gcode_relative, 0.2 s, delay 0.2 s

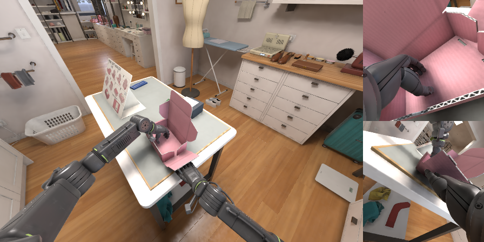R 402 -18 799, 30 15 -94, 83 45 34, 21, tips 47 87 62, 23 118 83, 4 124 91, -14 119 85, -33 101 74. L 609 105 824, -1 1 -100, -68 74 2, 41, tips 13 -12 105, 18 -66 105, 3 -66 105, -11 -67 102, -23 -68 92. Base. Head 0 43. Camera 134 -1 1403, 74 0 -68, 0 -100 0

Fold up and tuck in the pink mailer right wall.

T1 G91 G1 X8.4 Y6.1 Z5.1 A0.0 B0.0 C0.0 S24.9
T1 M100 (middle) 0.0 1.0 -1.9
T2 G91 G1 X0.0 Y0.0 Z0.0 A0.0 B0.0 C0.0 S42.2
